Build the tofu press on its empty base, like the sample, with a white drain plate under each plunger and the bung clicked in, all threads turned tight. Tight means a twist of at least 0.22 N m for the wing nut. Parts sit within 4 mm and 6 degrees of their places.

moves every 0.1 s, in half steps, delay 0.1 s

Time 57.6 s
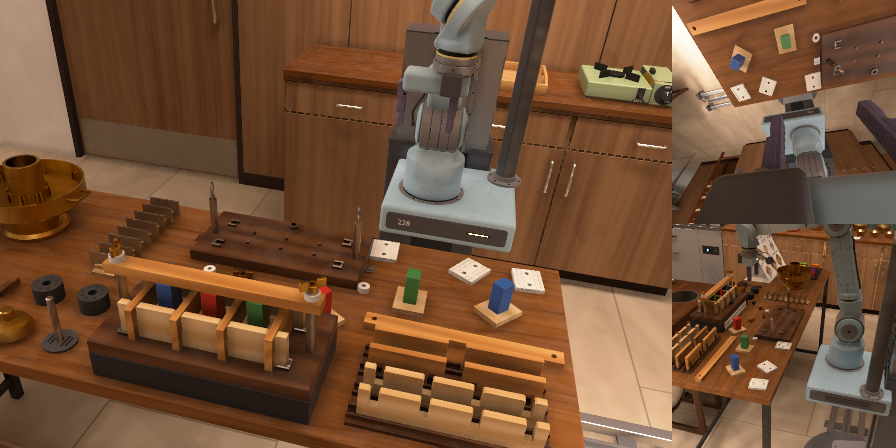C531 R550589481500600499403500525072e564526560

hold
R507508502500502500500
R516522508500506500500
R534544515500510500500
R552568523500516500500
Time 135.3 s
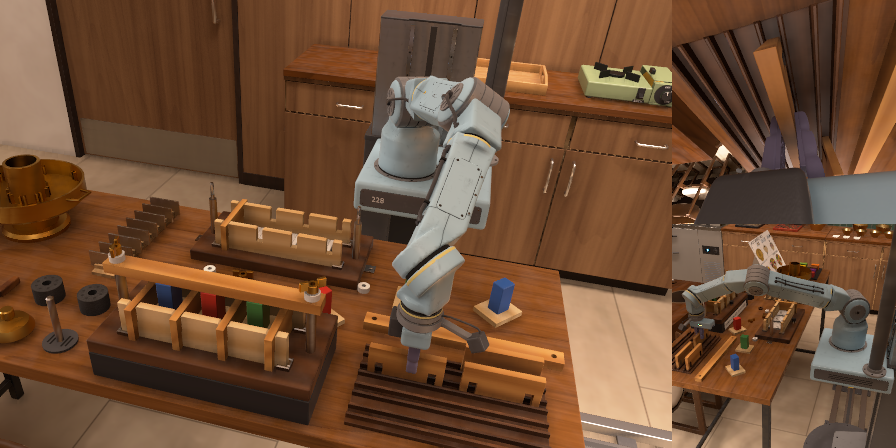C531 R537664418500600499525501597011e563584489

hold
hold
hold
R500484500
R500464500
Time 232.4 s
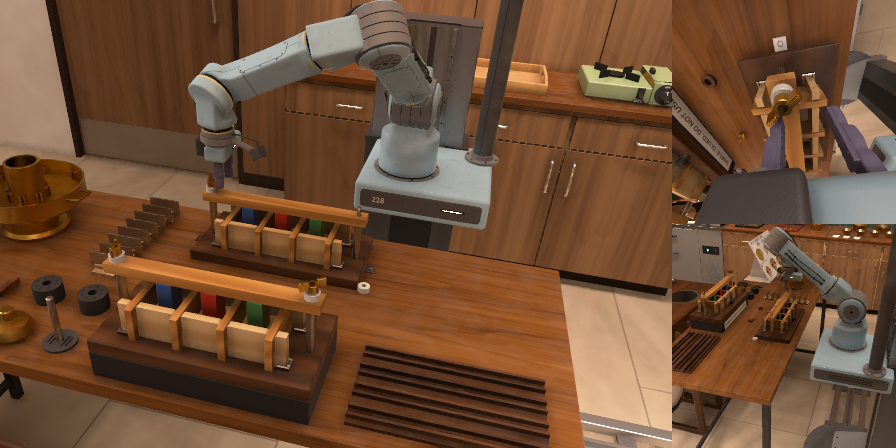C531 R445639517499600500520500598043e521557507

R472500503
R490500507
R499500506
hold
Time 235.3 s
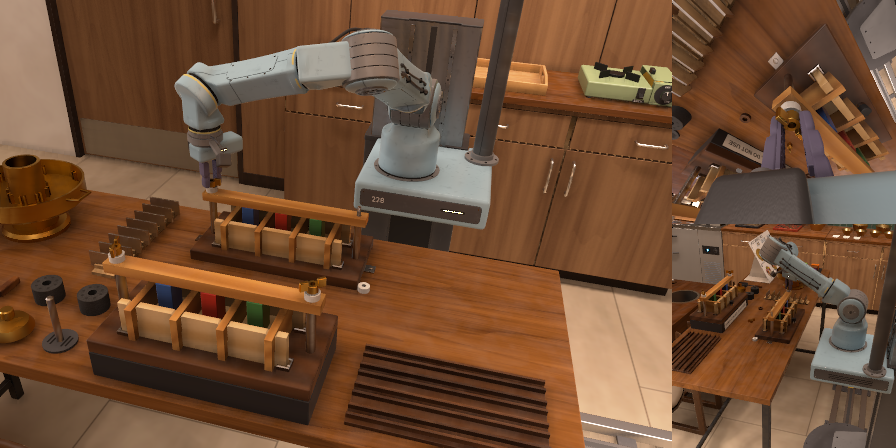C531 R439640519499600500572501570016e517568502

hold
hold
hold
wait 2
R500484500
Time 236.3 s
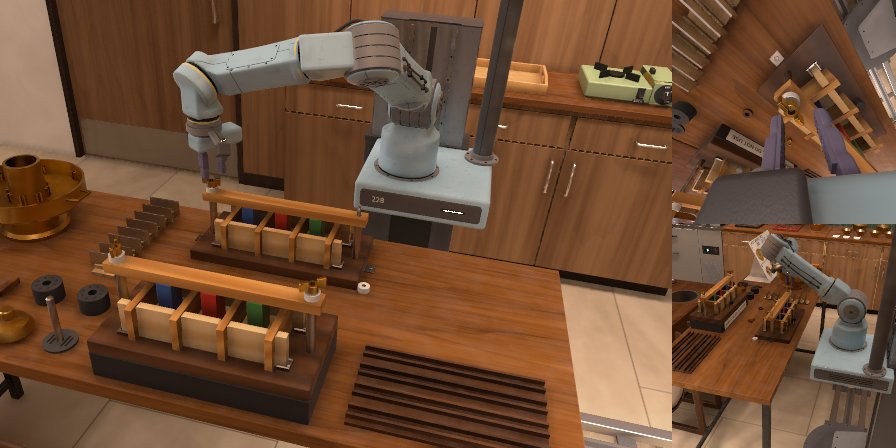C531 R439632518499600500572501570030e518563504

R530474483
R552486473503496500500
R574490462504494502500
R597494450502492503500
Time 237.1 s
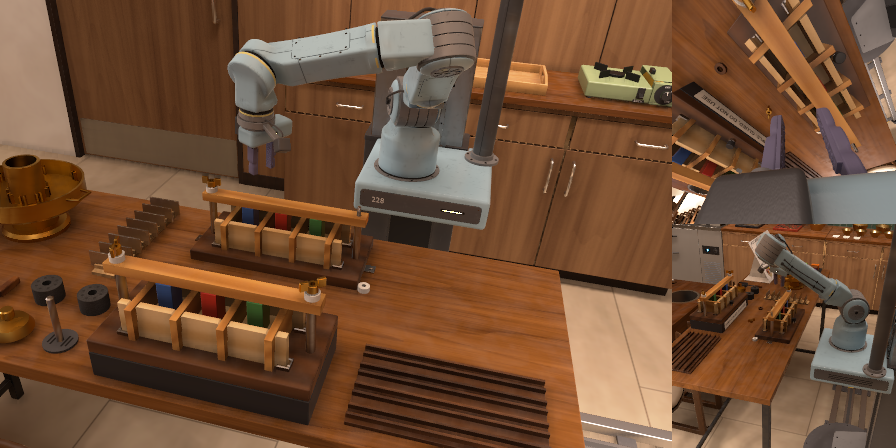C531 R469624503496600502565501576033e551558501

R614510442504490502500e615518506
R608528444504490502500
R600550447502490503503
R589574456502490503500
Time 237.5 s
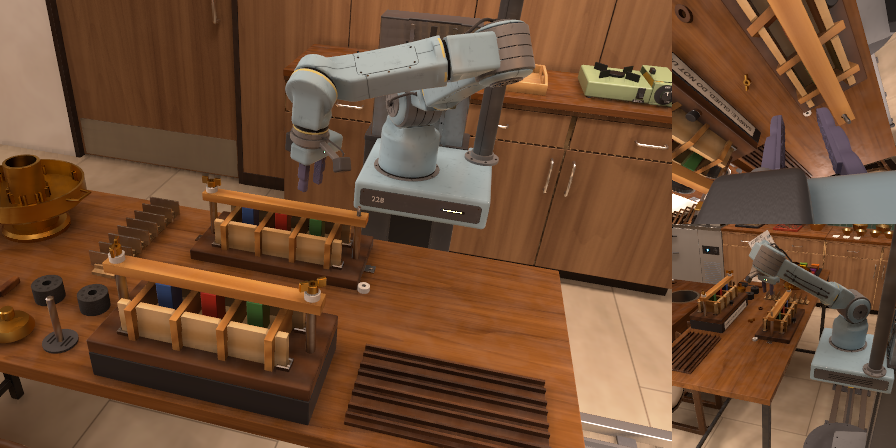C531 R493627491493600505560501580033e576562501

R578590461502490503500e574576492
R569600466502490503500
R563600468502490503500
R558594471502492503500
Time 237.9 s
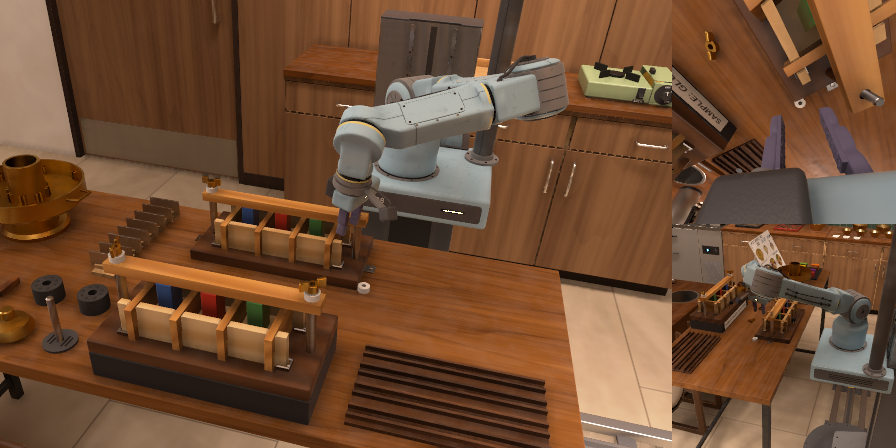C531 R511645482489599506554501584036e593578500

R551584474502494503500
R537560482501496502500e532556503
R522534489500496500500
R509516496
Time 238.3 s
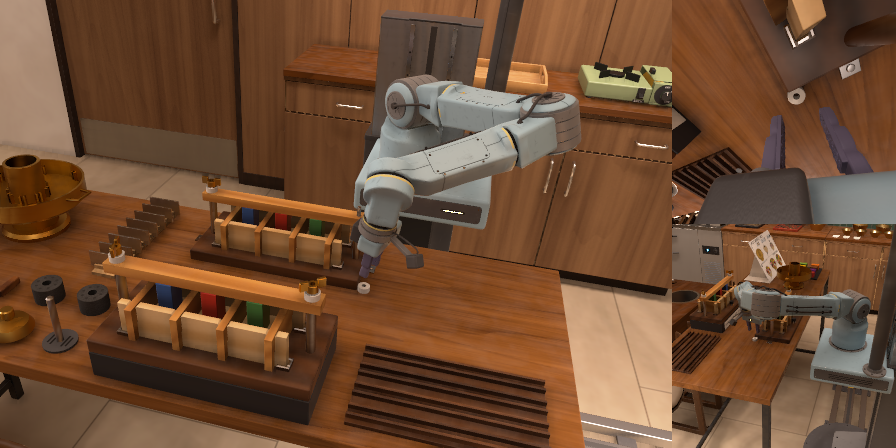C531 R521663476487599507550500587036e602592500

hold
hold
hold
hold
R495510504
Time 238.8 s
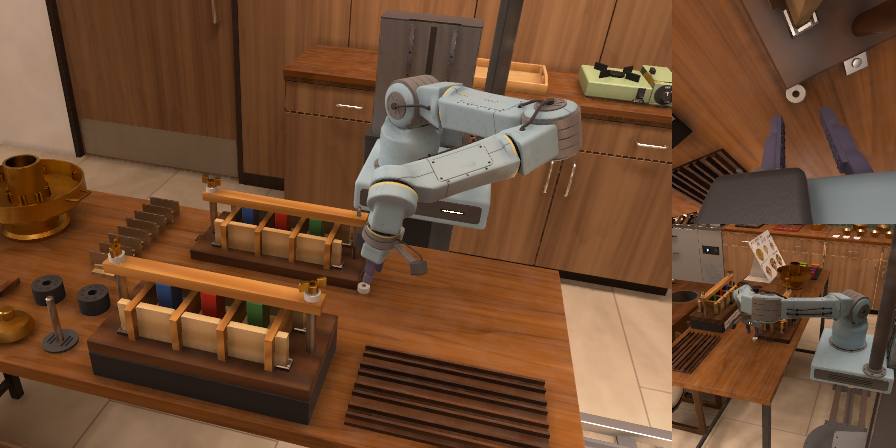C531 R523665476487599507549500587036e603594500

R489522508
R486536511
R488540511
R493534510
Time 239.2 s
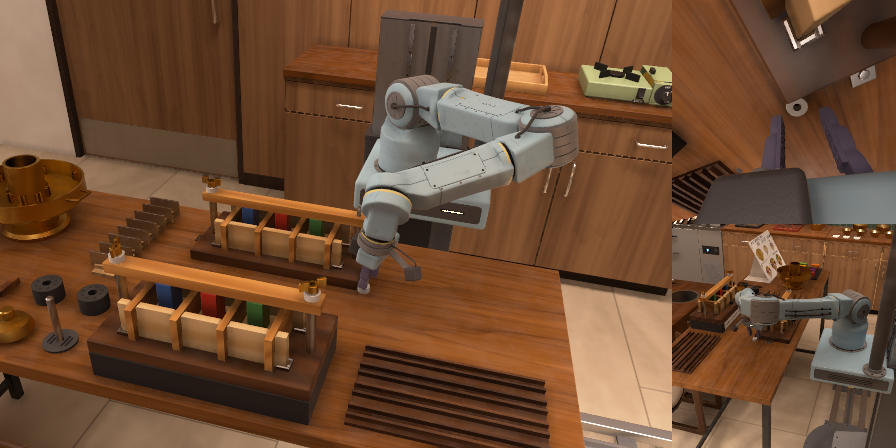C531 R520670477487599507549500587036e602597499

R498522507
R500510503
hold
hold
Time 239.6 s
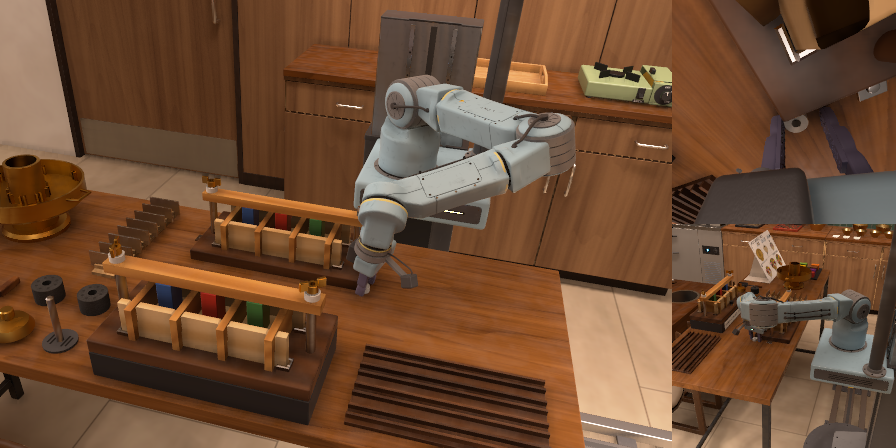C531 R520674479487599507549500587036e601600498

R500500500498500501476
hold
R501500502500500500500
hold
R500500500
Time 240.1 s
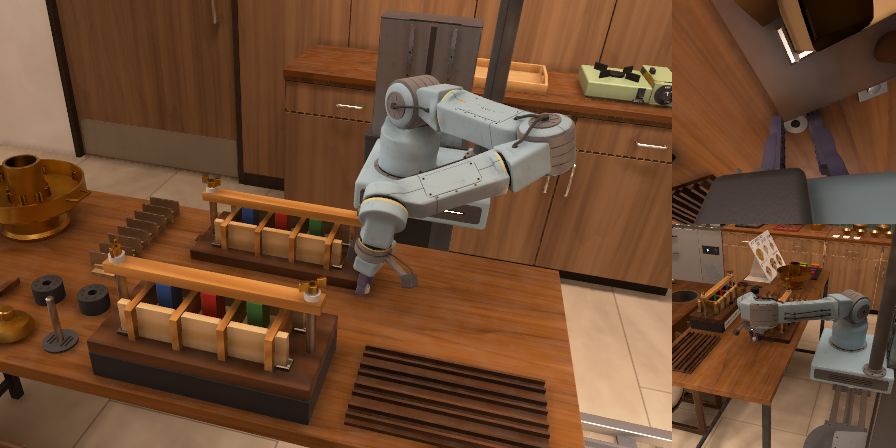C531 R520674479486599507549501587022e601600498

hold
hold
hold
R500482500
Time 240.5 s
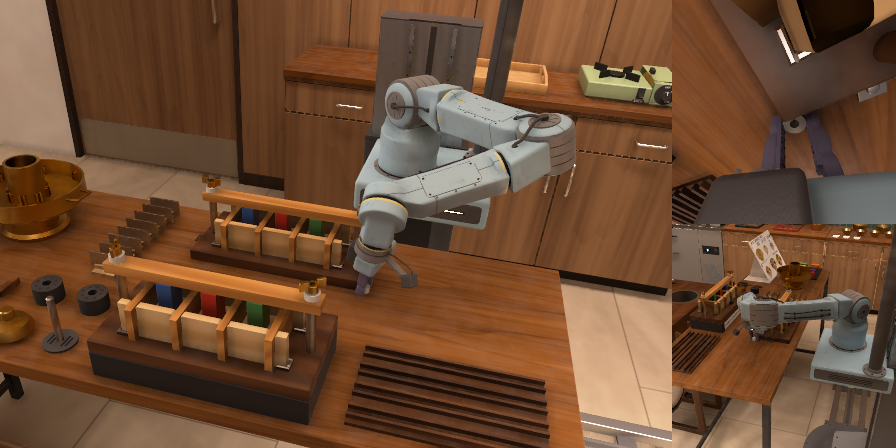C531 R520674479486599507549501587021e601600498

R500460500e505472506
R499428506e507450512
R497402510e500426517
R497384512e498410524
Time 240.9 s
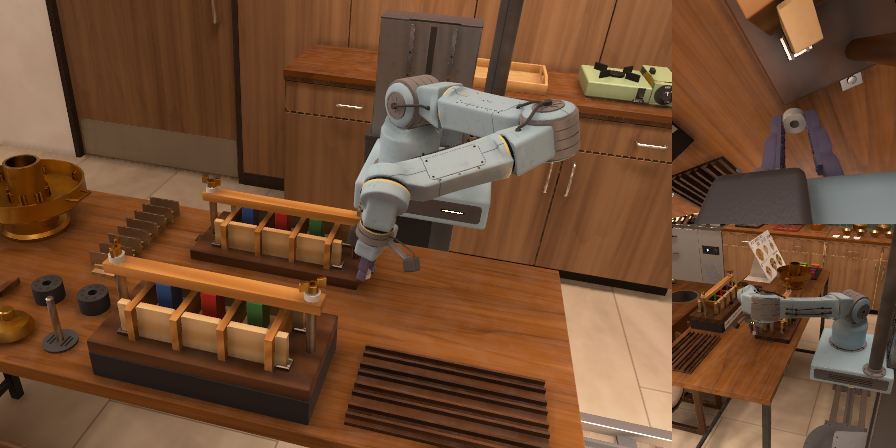C531 R520663479486599506549501587021e602594500

R496376515501498502500e500406533
R497382522e499412536
R495398526e496422535
R494430529e496444528
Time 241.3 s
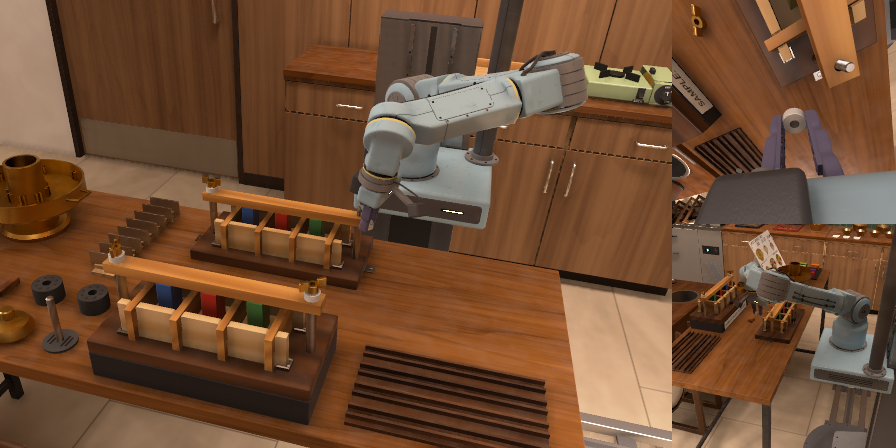C531 R519637484486599506548501588021e602574506

R494462535e500466520
R491488542e501482512
R490504547e500488507
R491512544500498500500e500494503
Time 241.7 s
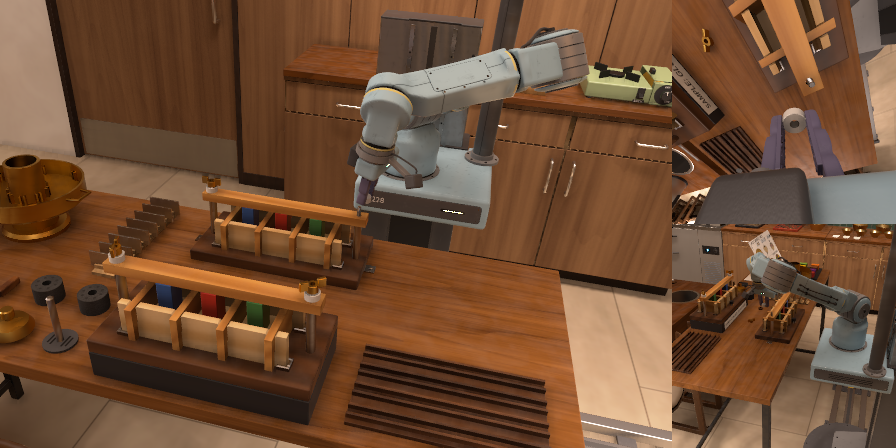C531 R517630492486599507548501588021e601565511

R494516535
R496522521
R498526511
R499516506
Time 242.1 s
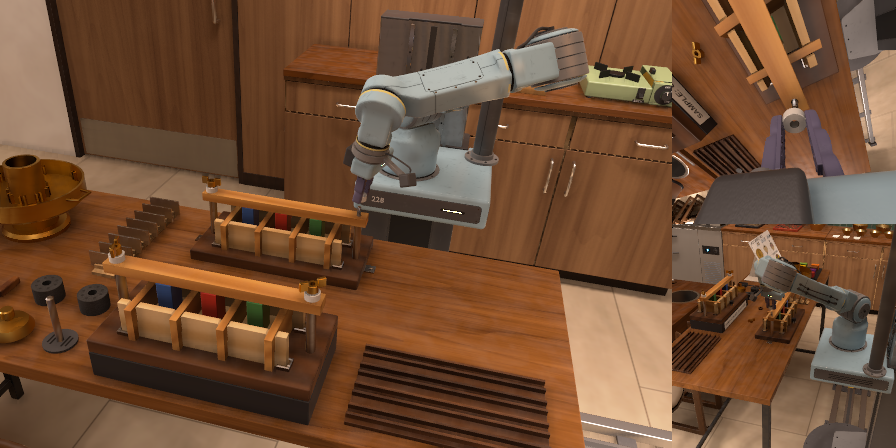C531 R516635499486599507547501588021e601565511

hold
R500500500
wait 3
R500502500
R500506500499500498500
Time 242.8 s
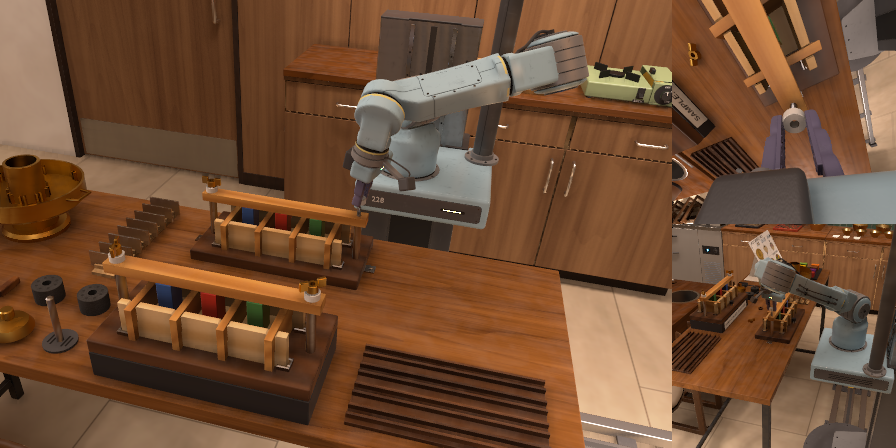C531 R516636499486599507548501588021e601566510

R500510500
R500510500
R500510500
R500510500
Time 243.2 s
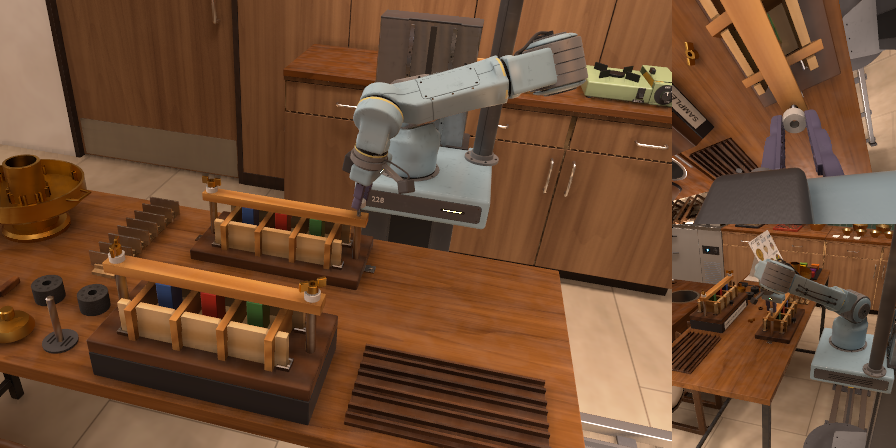C531 R516638499487599506547501588021e601567510

R500510500
R500510500
R500512500
R500512500
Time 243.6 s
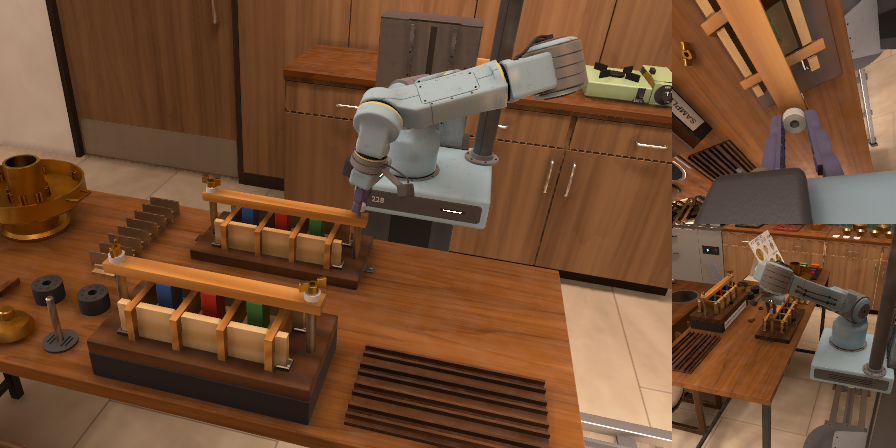C531 R516640499487599506548501588021e601568509

R500510500
R500508500
R500510500
R500510500
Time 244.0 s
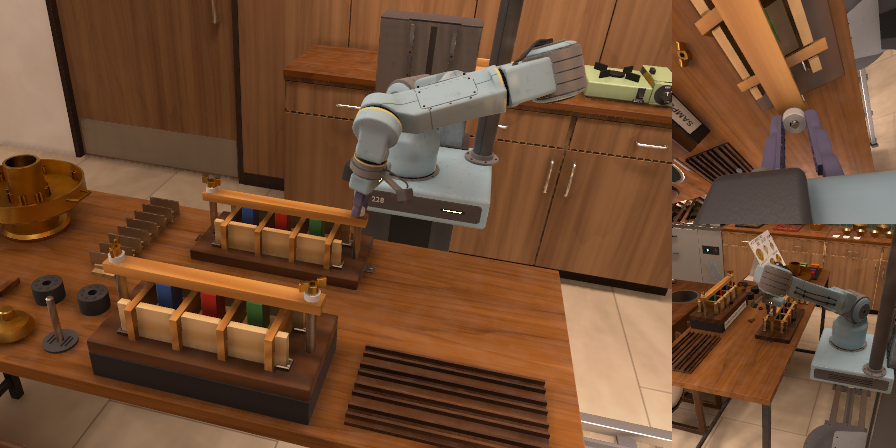C531 R516642499487599506548501588021e601570508

R500508500
hold
R500500500
hold
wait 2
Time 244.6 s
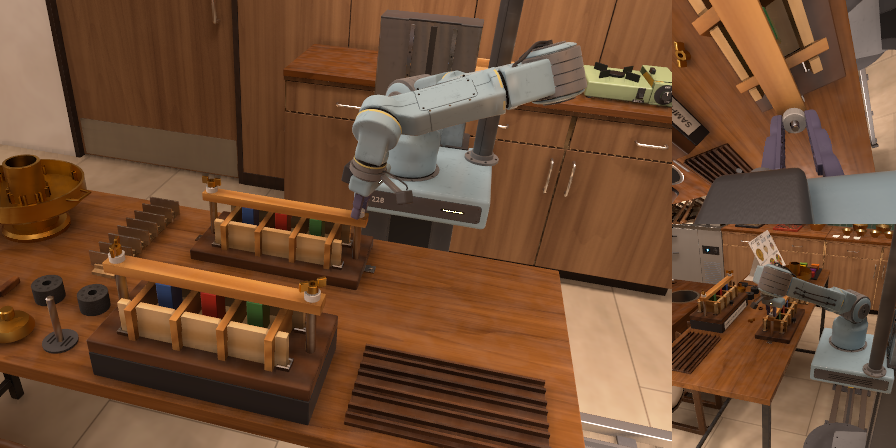C531 R516643499487599506548501588021e600570508

hold
hold
R500500500500500500510
R500500500500500500508
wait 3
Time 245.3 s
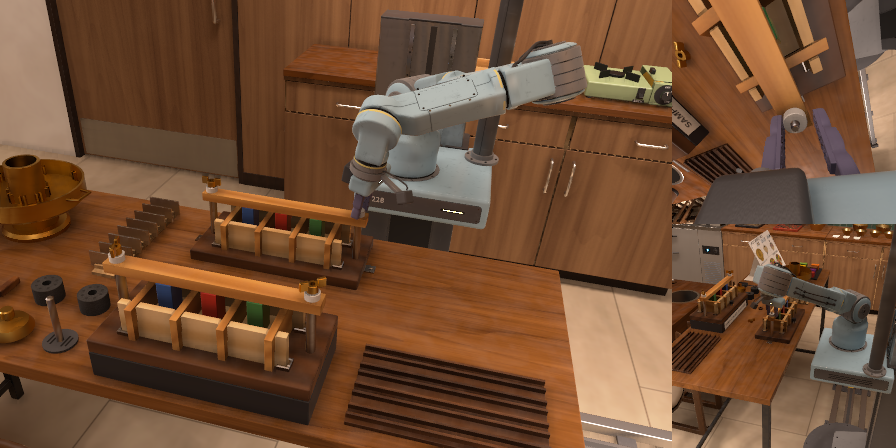C531 R516643499487599506548501588029e600570508

hold
R499486498
R499468498
R498448497500498500500
R494444495502494499504
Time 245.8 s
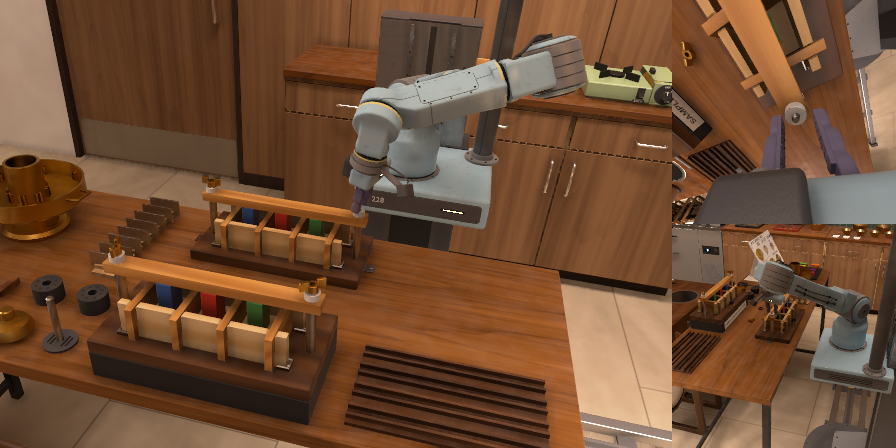C531 R516638499487599506547501588029e600568509

R478466481500484497500
R462500466499472496508
R444532449498456494500e429494466
R432550439497444492506e406502455
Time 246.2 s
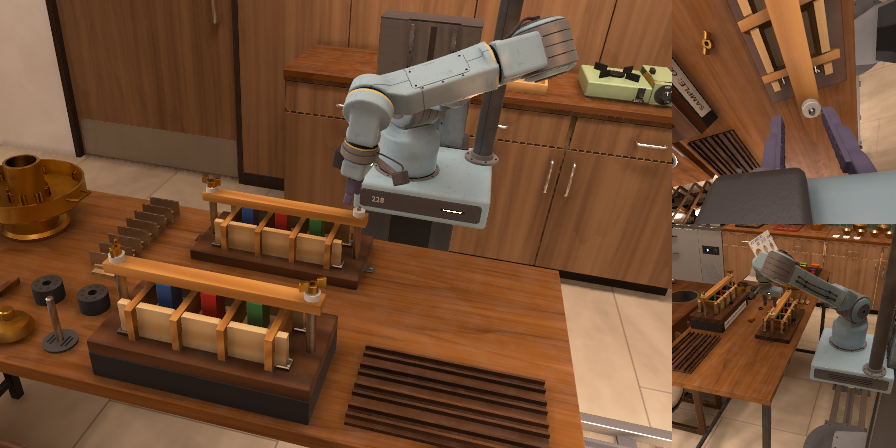C531 R510634493488599504532500595038e594560510

R425560434498440491500e395510454
R425564434501436492505e389518456
R428572437501434492500e389528458
R432578443501436492504e394538462
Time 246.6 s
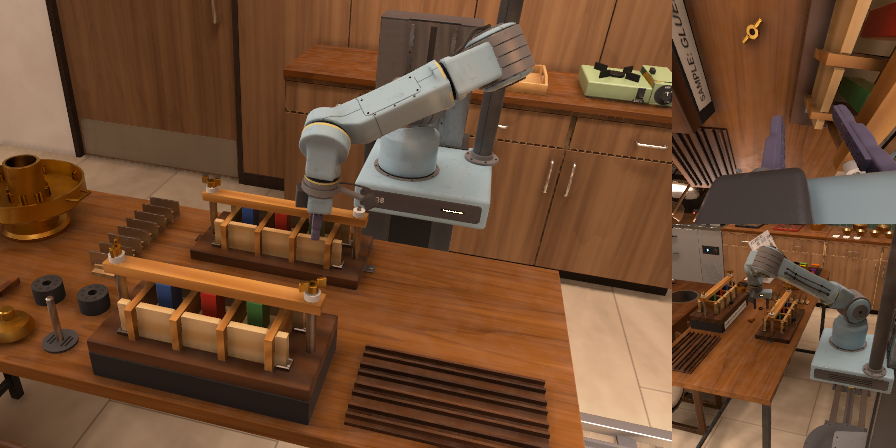C531 R494647479494600500487500599049e572562500

R445578454500444493500e410542470
R458570464501454494500e430542477
R474550475500468497500
R484530485500480497500
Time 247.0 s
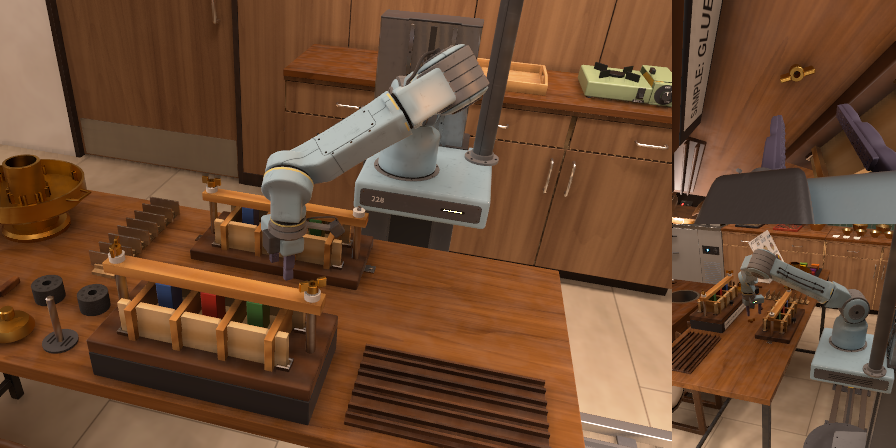C531 R483662470499600499450500586053e552571493

R494514495500490500500
hold
R500500500500500500500
hold
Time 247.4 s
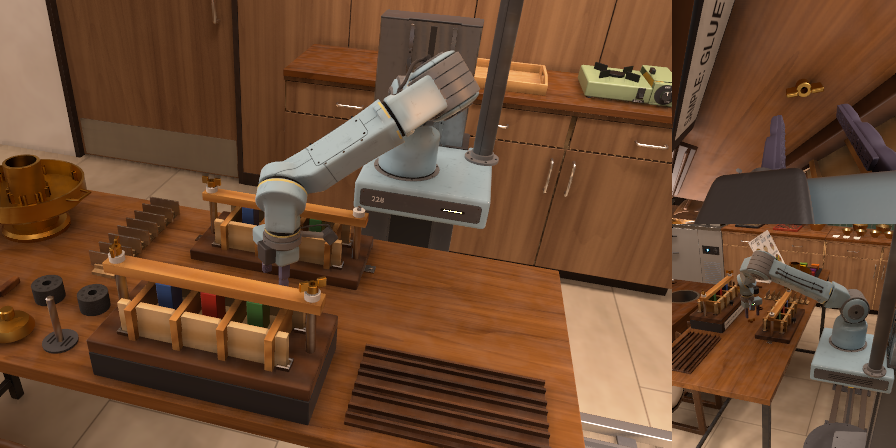C531 R482665468499600499444500583053e549574492

hold
hold
R490510497
R481522492
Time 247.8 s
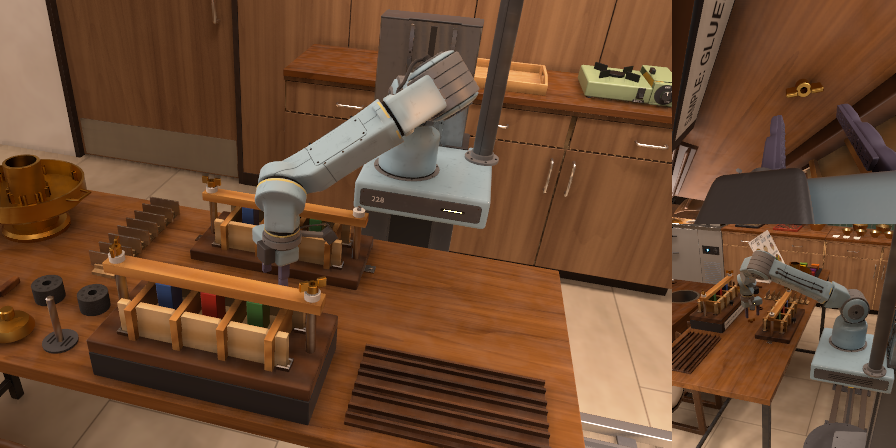C531 R481665468500600499444500583053e548574492

R481536492
R489542496
R493536500
R494526502
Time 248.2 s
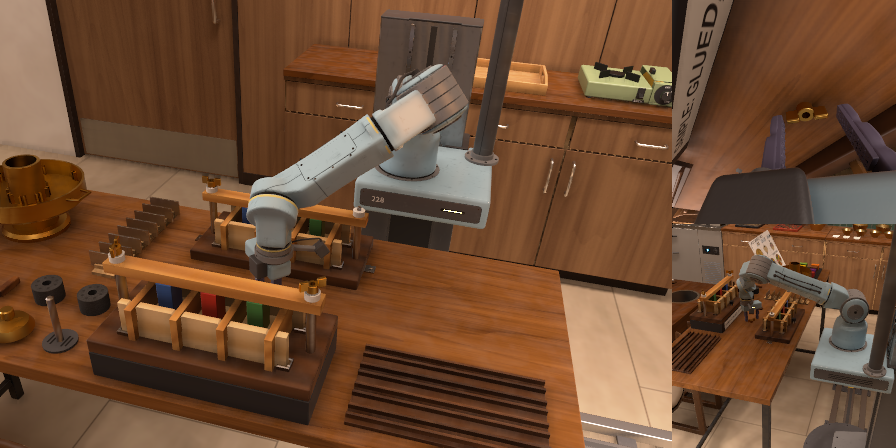C531 R478672467500600500444500583053e544579490

hold
R500504503
R501500502
R500500500499502498477
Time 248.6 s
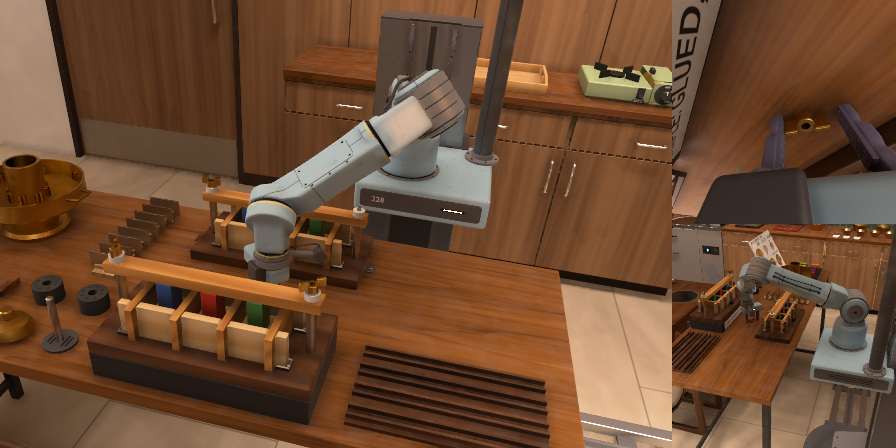C531 R477675467499600499444500583053e543581490

hold
R500500500500500500500
hold
hold
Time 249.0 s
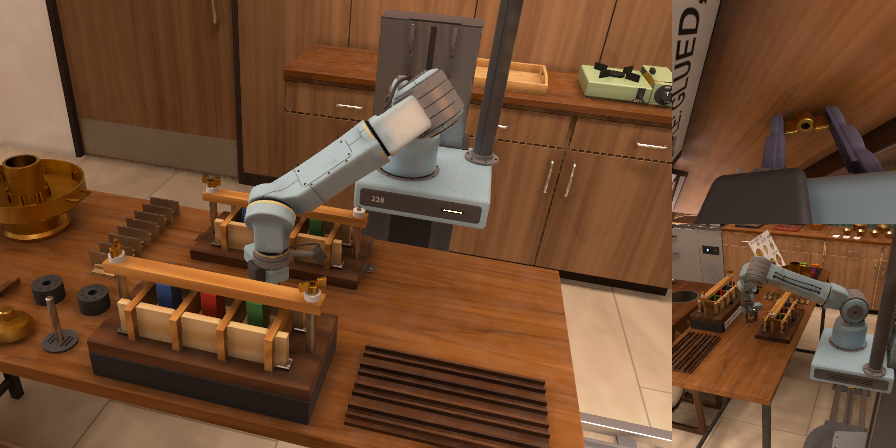C531 R477675467500600499445501583041e543581490

hold
hold
hold
R500486500e506496501
R501466502500496500500e509480506
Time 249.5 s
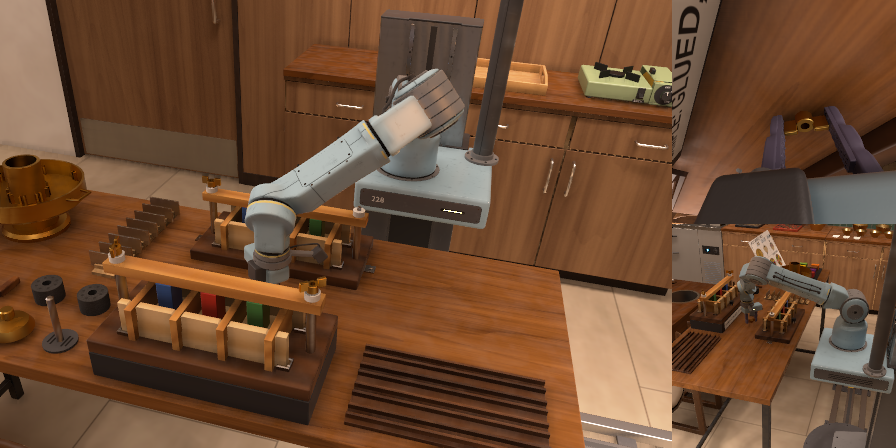C531 R477674467500600499445501583040e543581490

R512434509500484500500e516448518
R522410516500470500500e523420530
R528392521500458500500e527404542
R531388524501454502500
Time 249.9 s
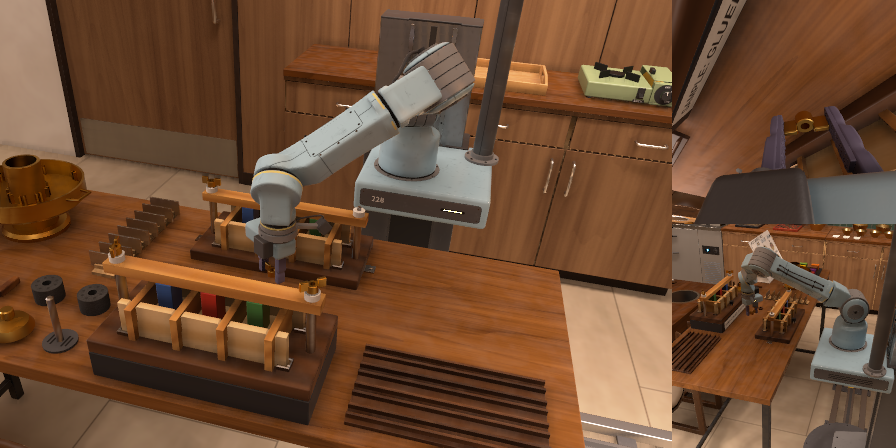C531 R481659470500600499432501573040e546571494

R537392530503452500500
R545396534502448499500
R554418542500450500500
R559444546500456500500e538428567
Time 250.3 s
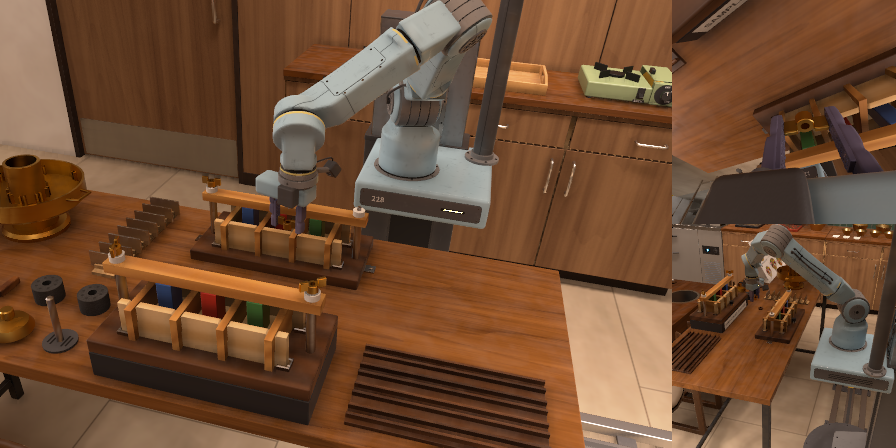C531 R489636477500600499410500544040e552549507

R552470539502466499500e532454549
R541488532502474499500
R546498535500476500500
R560502547500470500500
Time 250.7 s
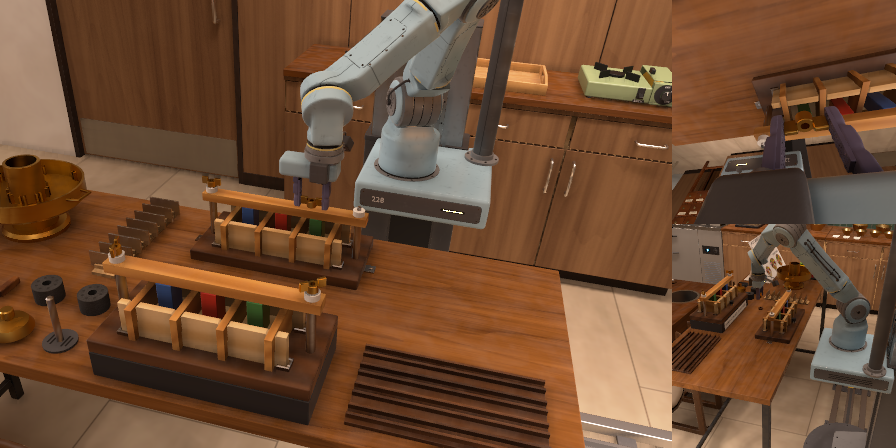C531 R500631485500600499402501521040e559537519

R576506558501462502500
R582510563501460502500
R573514558500464500500
R555516544500472500500e513480538
